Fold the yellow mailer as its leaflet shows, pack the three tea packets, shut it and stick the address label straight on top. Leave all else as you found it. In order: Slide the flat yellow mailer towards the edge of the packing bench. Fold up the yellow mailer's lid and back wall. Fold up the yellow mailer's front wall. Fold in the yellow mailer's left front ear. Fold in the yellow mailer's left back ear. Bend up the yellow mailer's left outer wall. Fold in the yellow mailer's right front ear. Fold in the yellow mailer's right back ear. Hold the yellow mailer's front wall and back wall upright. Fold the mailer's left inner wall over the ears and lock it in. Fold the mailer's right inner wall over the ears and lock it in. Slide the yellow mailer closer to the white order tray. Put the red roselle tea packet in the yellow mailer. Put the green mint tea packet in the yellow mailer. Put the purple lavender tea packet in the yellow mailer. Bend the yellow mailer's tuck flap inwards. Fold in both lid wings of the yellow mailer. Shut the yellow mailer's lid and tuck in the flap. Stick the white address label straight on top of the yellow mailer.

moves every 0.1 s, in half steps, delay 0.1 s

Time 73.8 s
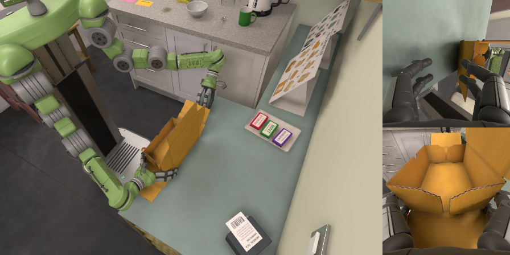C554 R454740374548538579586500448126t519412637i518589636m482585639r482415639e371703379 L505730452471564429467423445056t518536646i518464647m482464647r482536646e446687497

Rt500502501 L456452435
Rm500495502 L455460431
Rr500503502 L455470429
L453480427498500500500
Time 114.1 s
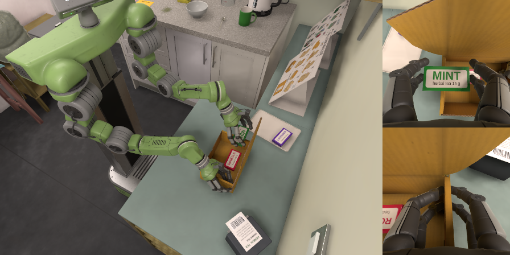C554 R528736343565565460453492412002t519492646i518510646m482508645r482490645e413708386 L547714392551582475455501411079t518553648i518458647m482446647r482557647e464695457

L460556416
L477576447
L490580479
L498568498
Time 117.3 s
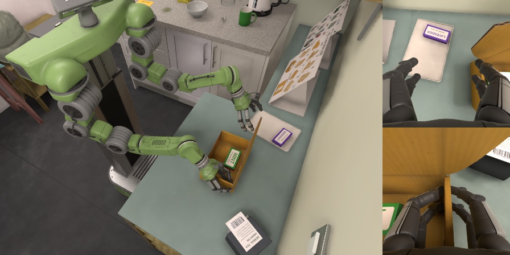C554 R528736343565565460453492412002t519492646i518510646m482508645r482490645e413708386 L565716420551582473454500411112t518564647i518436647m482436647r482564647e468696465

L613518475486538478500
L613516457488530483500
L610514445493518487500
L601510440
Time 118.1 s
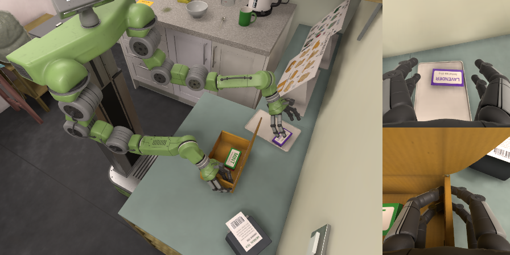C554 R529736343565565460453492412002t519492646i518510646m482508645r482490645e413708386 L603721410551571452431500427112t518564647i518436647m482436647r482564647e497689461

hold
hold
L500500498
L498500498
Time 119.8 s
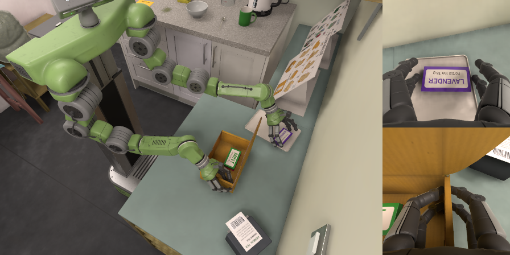C554 R528736343565565460453492412002t519492646i518510646m482508645r482490645e413708386 L604738407550571450429500429112t518564647i518436647m482436646r482565647e499693460

hold
Lt500497500i500503500m500503500r500500499
Lt500491500i500508500m500509500r500500501
Lt500488500i500512500m500512500r500500501
Lt500495500i500501500m500503501r500496501
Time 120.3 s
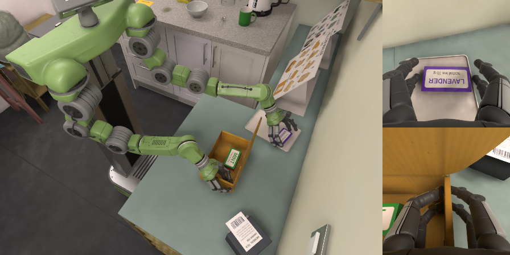C554 R528736343565565460453492412002t519492646i518510646m482508645r482490645e413708386 L604738407550571450429501429105t518561647i518439647m482437646r482566646e499694460

Lt500502501i500503501m500506502r500489502
Lt500501501i500505501m500509502r500485502
Li500508501m500510502
Lt500497500m500510501r500487501
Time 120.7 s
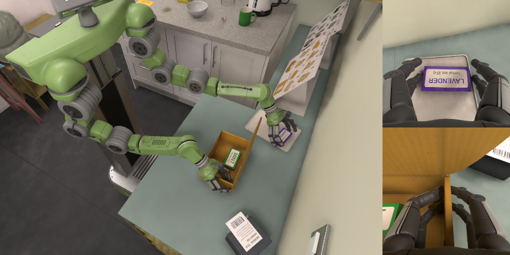C554 R528736343565565460453492412002t519492646i518510646m482508645r482490645e413708386 L604738407550571450429501429095t518557647i518445647m482442647r482564647e499694460

Lt500497500i500504500m500509501r500488501
hold
hold
Lt500496500i500505500m500511500r500486501
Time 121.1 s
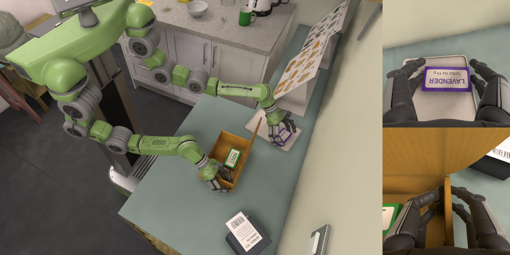C554 R528736343565565460453492412002t519492646i518510646m482508645r482490645e413708386 L604738407550571450429500429085t518553648i518452648m482445647r482560647e499693460

Lt500495500i500506500m500512500r500485501
Lm500512500r500485501
L496506502500500500500t500497500i500503500r500485501
hold
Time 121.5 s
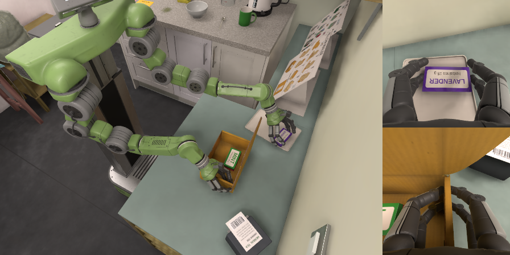C554 R528736343565565460453492412002t519492646i518510646m482508645r482490645e413708386 L604738407550571450429500429075t518548648i518457648m482447647r482558647e499693460

L494500503t500504499i500491499m500502500r500493500
L481462512t500504499r500492500
L463420524m500503500r500491500
L438404540m500505500r500491500
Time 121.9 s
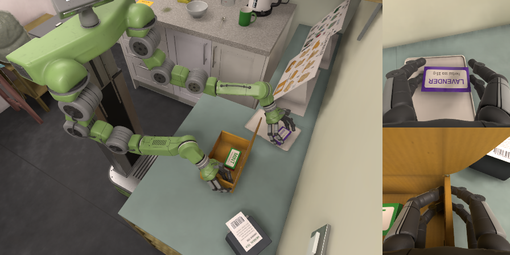C554 R529736343565565460453492412002t519492646i518510646m482508645r482490645e413708386 L602733408550571450429500429084t518551647i518451647m482444646r482556646e497694461

L412422553500498500500m500507500r500491500
L398440556500488502500m500508500r500491500
L390454551502476502500m500510500r500490500
L384466534502462504500m500511501
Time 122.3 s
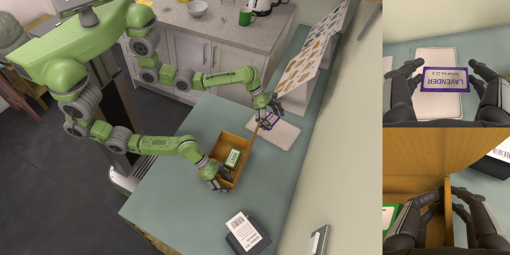C554 R528736343565565460453492412002t519492646i518510646m482508645r482490645e413708386 L584718419553570453434500425086t518551647i518449647m482443646r482554646e482696466

L380476514502454504500m500512501r500489501
L393482469502466502500m500513501
L411490427m500514501r500488501
L426494400m500514501
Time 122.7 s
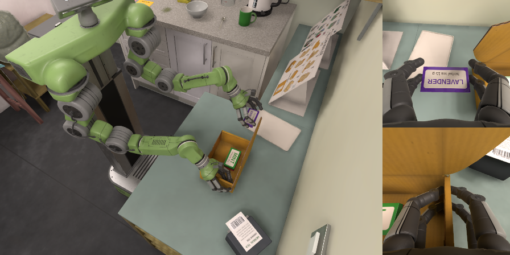C554 R528736343565564460453492412002t519492646i518510646m482508645r482490645e413708386 L562714418562572468455500411086t518551647i518449647m482444646r482555646e460699469

L433498393m500515501r500487501
L435498389m500516501r500486501
L435502389m500516501r500485501
L441514393498500500500m500517501
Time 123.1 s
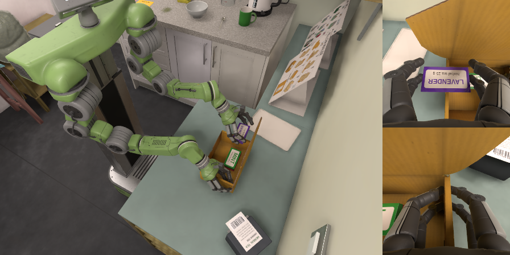C554 R528736343565565460453492412002t519492646i518510646m482508645r482490645e413708386 L548714395562572469455501411086t518551647i518449647m482445646r482555646e457699464

Rr500545463 L450534402r500483501
L469556434498502498500m500518501
L487570467498502498500r500482501
L497564490m500519500r500481501
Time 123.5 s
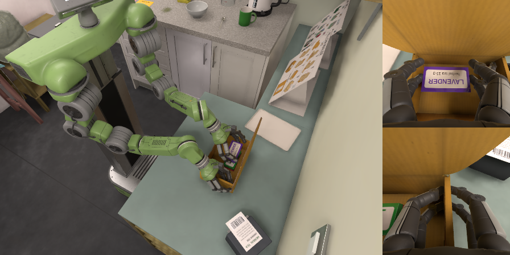C554 R528736343565565460453493412002t519492646i518510646m482508645r482490645e413708386 L540723378563571469455501411087t518551647i518449647m482445646r482555646e456699457

L498546500r500480501
L498524504m500520500
Lr500479500
Lm500521500
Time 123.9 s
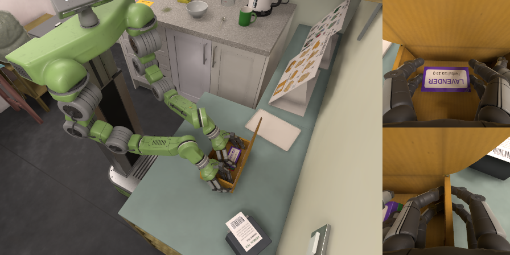C554 R528736343565565460453492412002t519492646i518510646m482508645r482490645e413708386 L540731377563571468455500411087t518551647i518449647m482446646r482555646e455703457

Lr500478500
Lt500505500i500495500m500517501r500482501
Lt500510500i500490500m500511502r500488502
Lt500510500i500490500m500509503r500490503
Li500493500m500507503r500492503
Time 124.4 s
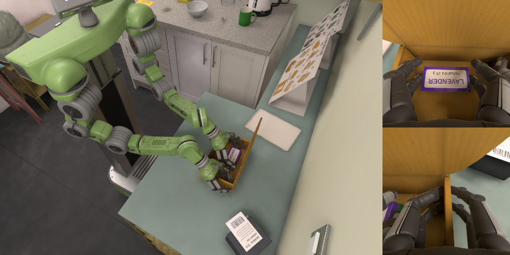C554 R528736343565565460453493412002t519492646i518510646m482508645r482490645e413708386 L540731377563571468455500411100t518558647i518442647m482445647r482555647e455703457

Lm500506502r500493503
Lm500505502r500494502
Lm500504501r500495501
L500502502m500503501r500496501
L500494502m500502500r500498500
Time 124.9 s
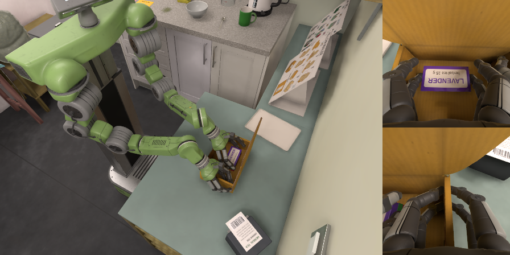C554 R528736343565565460453493412002t519492646i518510646m482508645r482490645e413708386 L540731377563571468455500411108t518562647i518438647m482444649r482556649e455703457

L500460502m500501500r500499500
L500426502m500500499r500500499
L498438502m500499499r500501499
Lm500498499r500502499
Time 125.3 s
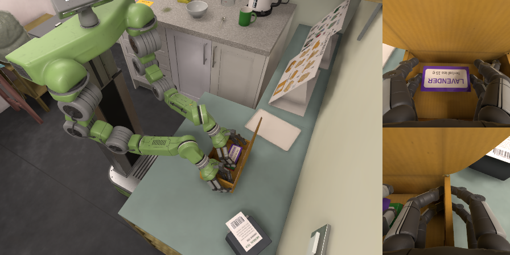C554 R528736343565565460453492412002t519492646i518510646m482508645r482490645e413708386 L540724377563571468455500411108t518562647i518438647m482443648r482557648e456701457

Lm500497499r500503499
L500498500m500496499r500504499
L498492502500504500500t500495500i500502500m500501499r500500499
Re500498500 L484460514504524504500t500490500i500508500m500507500r500493500e503502508
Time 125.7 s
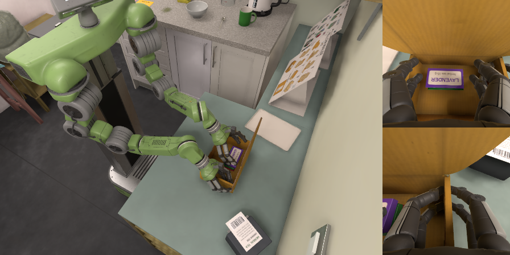C554 R528736343565565460453492412002t519492646i518510646m482508645r482490645e413708386 L540721377563571468455500411108t518562647i518438647m482440647r482560647e457699456

Re500496500 L469424525507546509500t500487500i500512500m500511500r500489500e511502511
L463402530509560509500i500512500m500512500r500489500
L465400531511562509500t500494500i500512500m500511500r500489500
L475408524522558500500t500497500i500512500m500511500r500489500
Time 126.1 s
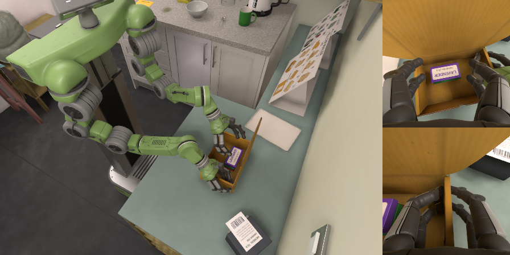C554 R528736343565565460453493412002t519492646i518510646m482508645r482490645e413707386 L534708380549575456432501426085t518550647i518448647m482450647r482551647e458698458

L487416513531556489500t500496500i500512500m500512500r500489500
L498422504540552478500t500494500i500512500m500512500r500488500
L504426500545548470500t500492500i500512500m500512500r500488500
L504428498546548466500t500492500i500512500m500512500r500488500
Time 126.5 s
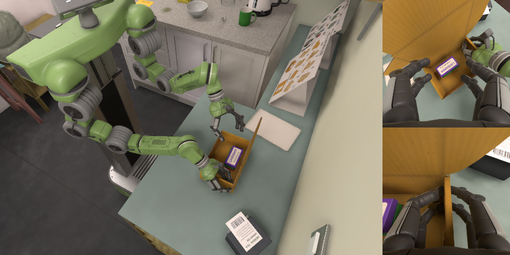C554 R528736343565565460453492412002t519492646i518510646m482508645r482490645e413707386 L531691384536582456410518461067t518545647i518462647m482463647r482538647e465687454

L506430499546546466500t500489500i500512500m500512500r500487500
L508434497546546464500t500488500i500505500m500506500r500494500
L515438493543546468500t500488500i500505500m500505500r500494500
L538444482538540486500t500494500i500502500e552450439
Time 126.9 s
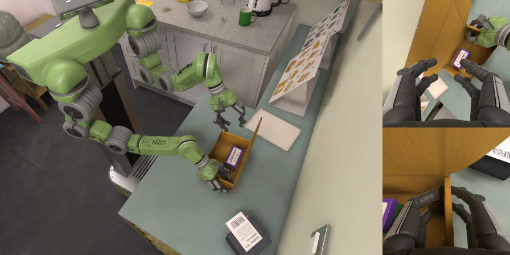C554 R528736343565565460453492412002t519492646i518510646m482508645r482490645e413707386 L533677383544585470412547504041t518532647i518475647m482476647r482524647e469676444

L561448470531532507500t500491497i500517495m500517495r500483495
Re500502500 L574472465523524514500t500497500i500503500m500501500r500499500e569404455
L572502467517518514500t500492498i500509497m500509497r500491497
L549528477509510509500t500499501i500494502m500493502r500507502
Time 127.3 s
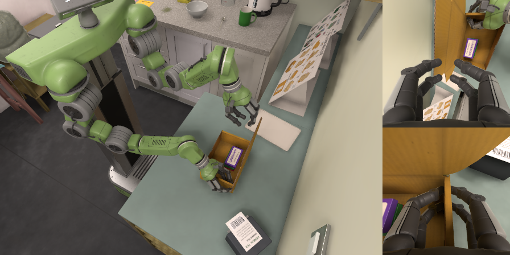C554 R528736343565565460453492412002t519492646i518510646m482508645r482490645e413707386 L544668378538591481417542537021t518522645i518485645m482486645r482514645e481660434

L523542488t500500501
L506534497
L500516502
hold
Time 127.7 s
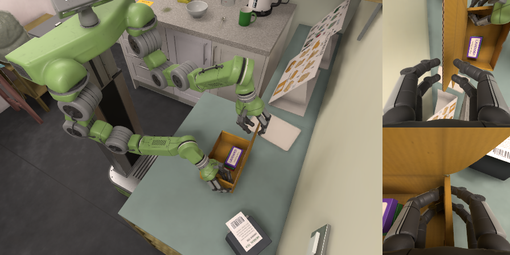C554 R528736343565565460453493412002t519492646i518510646m482508645r482490645e413707386 L551675375533593484417536542025t518521646i518480646m482480646r482520647e486659431

hold
hold
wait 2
L498496504
hold
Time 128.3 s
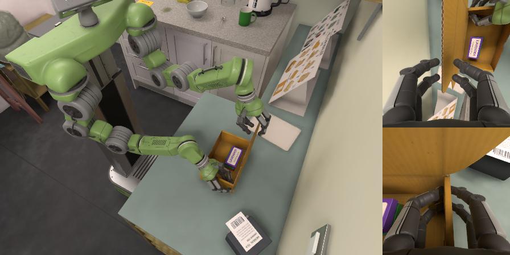C554 R528736343565565460453493412002t519492646i518510646m482508645r482490645e413707386 L551675375533593483417537542026t518521647i518479647m482479647r482521647e486660431

L498498504
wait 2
Lt500495500i500504500m500504500r500495500
Li500505500m500505500
Lt500495500i500505500m500505500r500495500
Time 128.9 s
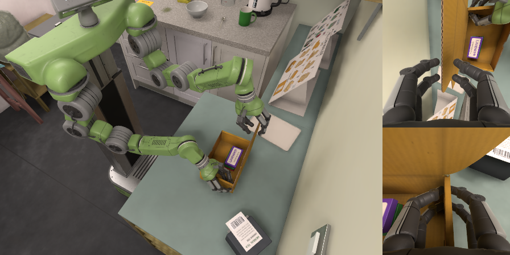C554 R528736343565565460453493412002t519492646i518510646m482508645r482490645e413707386 L551675375533593483417537542025t518520647i518480647m482480647r482520647e486660431

Lt500495500i500505500m500505500r500495500
Lt500495500i500505500m500505500r500495500
Lt500495500i500505500m500505500r500495500
Lt500495500i500505500m500505500r500494500
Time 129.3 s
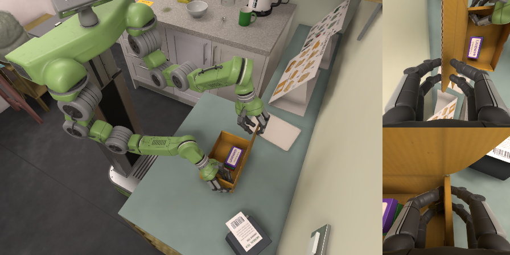C554 R528736343565565460453492412002t519492646i518510646m482508645r482490645e413707386 L551675375533593483417537542011t518513647i518486647m482486647r482514647e486660431

Lt500495500i500505500m500505500r500494500
Lt500495500i500505500m500506500r500494500
Rt500529482i500456468m500455460r500545462 Lt500499500i500505500m500503500r500495500
Lt500489495i500516492m500516492r500485492
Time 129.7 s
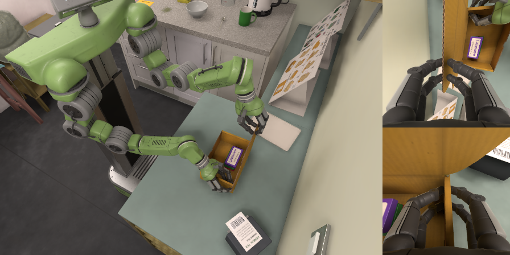C554 R528736343565565460453493412002t519492646i518510646m482508645r482490645e413707386 L551675375533593483417537542002t518508647i518490647m482490647r482508647e486660431

Lt500477486i500533478m500534478r500468478
Lt500467476i500544462m500545462r500456461
Li500544463r500457463
L496498504495500491500r500458465
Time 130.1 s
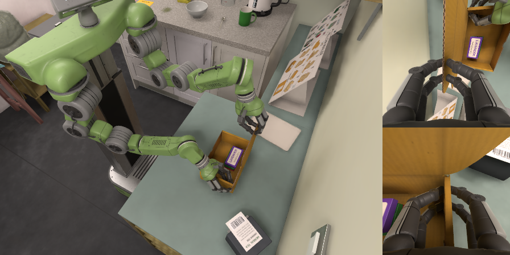C554 R528736343565564460453493412002t519492646i518510646m482508645r482490645e413707386 L551675375533593483417537542000t518505645i518493646m482492646r482505646e486660431

L485500509487500473500
L473504513478500456500
L468506517473500449500
L470510517473500449500
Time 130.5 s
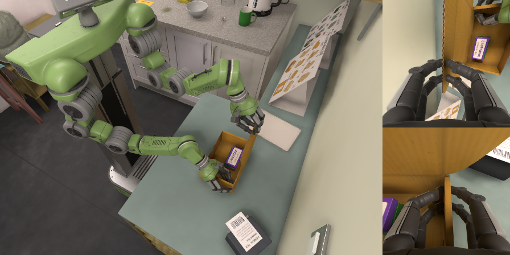C554 R528736343565565460453493412002t519492646i518510646m482508645r482490645e413707386 L549676376547585476425553539000t518505645i518493646m482492646r482505645e480673434

L474514515473498449500
L476518514471498447500
L476520514471500447500
L476526516473500447500t500471479m500545462
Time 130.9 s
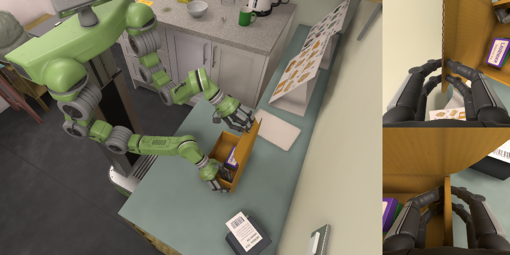C554 R528736343565564460453493412002t519492646i518510646m482508645r482490645e413707386 L544678378573557463449582525000t518505645i518493646m482492646r482505645e466698444

L474538515473498449500
L476552514475498449500
L485564511477498451500
L496574504477498453500
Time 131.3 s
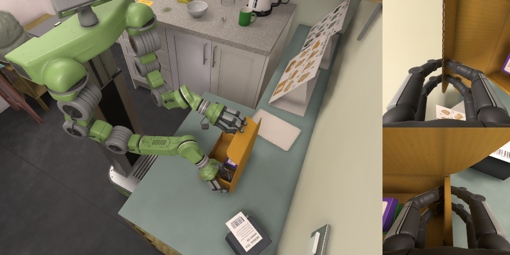C554 R528736343565565460453493412002t519492646i518510646m482508645r482490645e413707386 L540684381587520456482598509000t518505645i518493646m482492646r482504645e451717461

L510576497478498456500
L515568491484500464500i500543465m500543464
Re498498500 L511546493492500481500e498532504
L504524498499500494500t500469478i500542466m500541467r500457463
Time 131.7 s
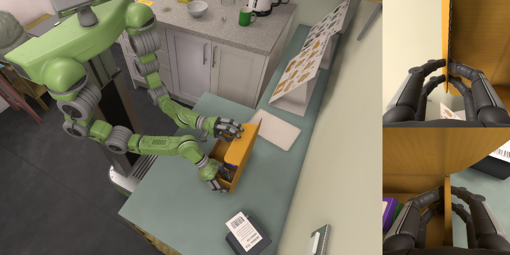C554 R528736343565565460453493412002t519492646i518510646m482508645r482490645e413707386 L540695381588485455513599493000t518506645i518494645m482494644r482506646e445727471

hold
hold
Rt500525486i500461475m500460468r500541469 Lt500473482i500537473m500537474r500461470
Rt500511495i500482492m500480490r500520490 Lt500488494i500518491m500517491r500481490
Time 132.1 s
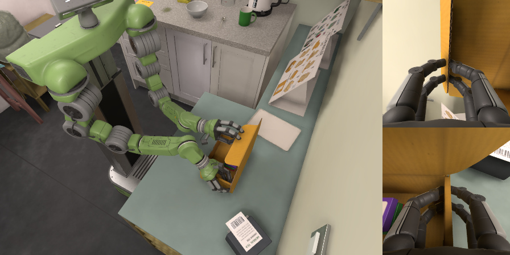C554 R528736343565565460453493412002t519492646i518510646m482508645r482490645e413707386 L540696380587480455517598491000t519506645i518494645m482494644r482506646e445729471

Rt500499500i500500501m500500501r500500501 Lt500501500i500500501m500500501r500500501
Ri500501500m500501500r500499500 Lt500501500i500499500m500499500r500501500
Rt500499499i500501499m500501499r500499499 Lt500501499i500499500m500499500r500501499
Rt500499499i500501499m500501499r500499499 Lt500501499i500499499m500499499r500501499
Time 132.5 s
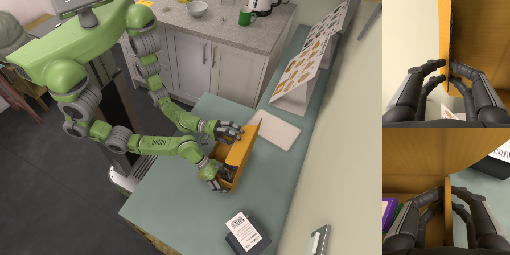C554 R528736343565565460453493412007t519490646i518513648m482510647r482488647e413707386 L540696380587481455517598492001t519508646i518491646m482492646r482508648e445729471

Rt500496499i500504499m500504499r500497499 Lt500504500i500497499m500497499r500505499
Rt500490500i500510499m500511500r500490500 Lt500511501i500490500m500489500r500512500
Rt500490501r500490501 Lt500512501i500487500m500486500r500513500
Ri500506500m500507501r500494501 Li500487500m500487500
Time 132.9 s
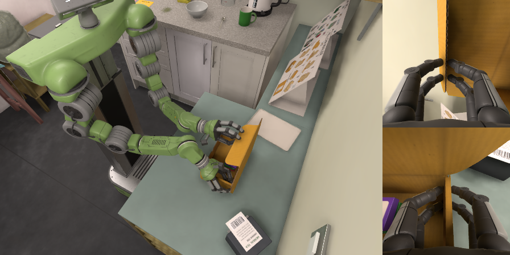C554 R528736343565564460453493412015t519485645i518517646m482515645r482484646e413707386 L540697380587482455516598492011t519513646i518485646m482485646r482512646e445729471

Li500491500m500491500
Li500496500m500495500
L498500502t500501500m500499500
L474496515i500503500m500502500
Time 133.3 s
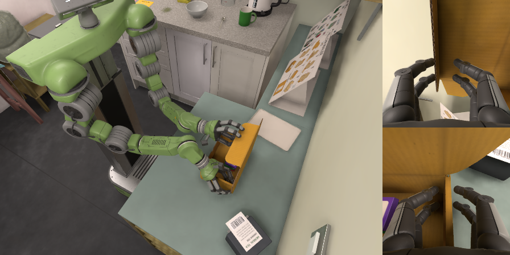C554 R528736343565564460453493412028t519478646i518523646m482522646r482478646e413707386 L541697380588482455516598492035t519521647i518470646m482471646r482522647e445729471

Ri500499500 L446490533500500502500i500505500m500504500
L445482549506498517500i500506500m500505500
R498494502 L460478558517498534500i500506500m500505500
R487458505504500502500 L478480560525500549500i500505500m500504500
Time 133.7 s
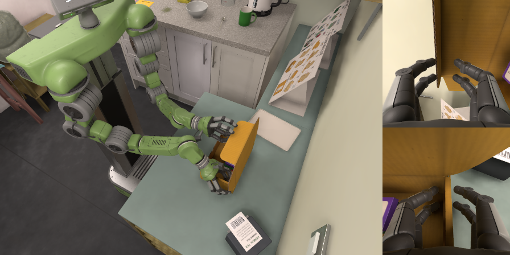C554 R528736343565565460453493412028t519478646i518522646m482522646r482478646e413707386 L533696386589487456511599494033t519522647i518473647m482473646r482522647e441729477

R475412507507500509500 L490482559528500557500m500504500
R462398498518494520500e522458486 L511482553520508560500e510476483
R457410486527484531500 L534484546510518563500
R461426470523466531500 L552482542503522569500
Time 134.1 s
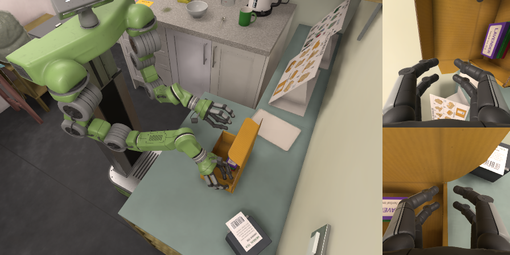C554 R524723344561571465455495411027t519478646i518522646m482522646r482478646e414702385 L531694399585528455474596511029t519522647i518477647m482477646r482522647e441721477

R466440456512444521500e544482442 L556480542501524570500
R469446447505430513500 L556480544501526570500
R472444439501424508500 L558482544501526570500
R478446443502426504500 L560484540501526570500
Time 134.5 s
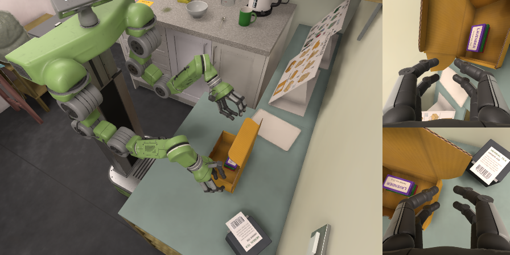C554 R516710336556583493489499401027t519478646i518522646m482522646r482478646e423695374 L542691407553564444434573520028t519522647i518478647m482478646r482522647e460706467

R489452453504430500500e521464454 L561490532499524566500e633400498
R498460464504434496500 L560496524498522562500
R505468470509440495500 L561502514496520556500
R508474477511444491500 L556502506495518552500
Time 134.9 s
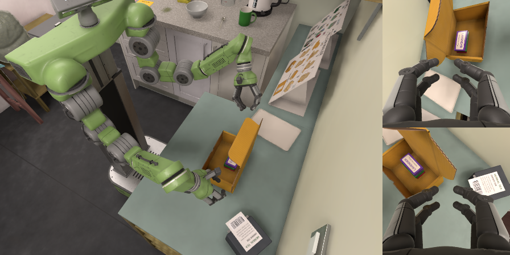C554 R514701327551583522539500408027t519478646i518522646m482522646r482478646e430683359 L554689414508578438412535533028t519522647i518478647m482478646r482522647e486683467

R510478483511446487500e520468462 L553504493495516546500e605424491
R512478485512446485500 L551508477496512536500
R520478486511444487500 L550512463497510526500
R535478488509452489500e562430444 L531508469499506514500
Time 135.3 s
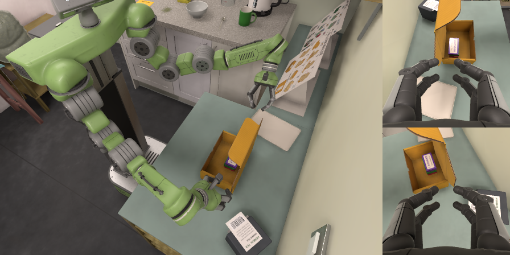C554 R516696324543576548572502431027t519478646i518522646m482522646r482478646e437672346 L565690413474573437410506543028t519522647i518478647m482478646r482522647e508665466

R551478493507464491500e567440451 L510504485
R544480501503478494500 L496502498500498500500
R522484504500490496500
hold
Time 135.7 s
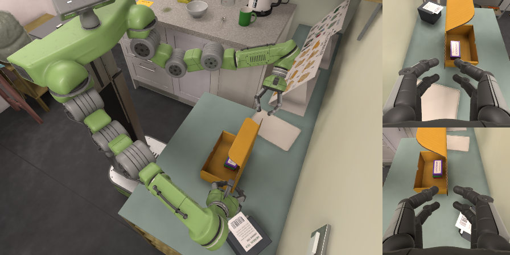C554 R525692322532571563589501454027t519478646i518522646m482522646r482478646e449659336 L570692409468571437411500545028t519522647i518478647m482478646r482522647e514660463

hold
hold
hold
L498500500
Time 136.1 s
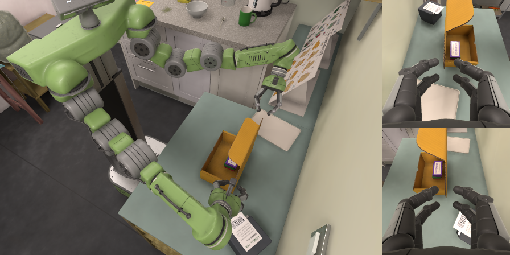C554 R525692322532570564589500455027t519478646i518522646m482522646r482478646e450658336 L569691409468571437411500545028t519522647i518478647m482478646r482522647e514661463

R496500504
hold
R496498504
hold
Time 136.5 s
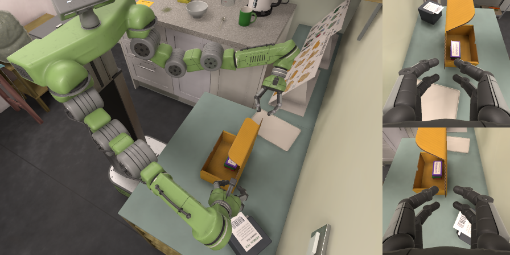C554 R526692322532570563589500455027t519478646i518522646m482522646r482478646e450658336 L570692409468571437411500545028t519522647i518478647m482478646r482522647e514661463

hold
R503514514498502498500 L495512485498502498500
R507528527496504496500t499504499i500495499m500494499r500506499 L493524471496504496500t500496499i500506499m500505499r500494499
R511536533t499501500i500499500m500499500r500501500 L488534465498504496500t500499500i500501500m500501500r500499500
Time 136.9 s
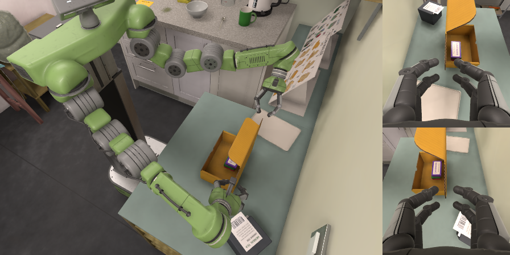C554 R526694324533571563589499454027t519478646i518522646m482522646r482478646e450660337 L569693407468571437411501546028t519522646i518478647m482478646r482522647e514662463

R513532533t500504499i500494498m500494498r500506498 L483534466t500496499i500507498m500506499r500493498
R513532533t500499501i500502501m500502501r500498501 L481534470t500501501i500498501m500499501r500502501
R511530529r500498501 L481530472m500498501
R506518519r500497501 L486518482i500497501r500503501
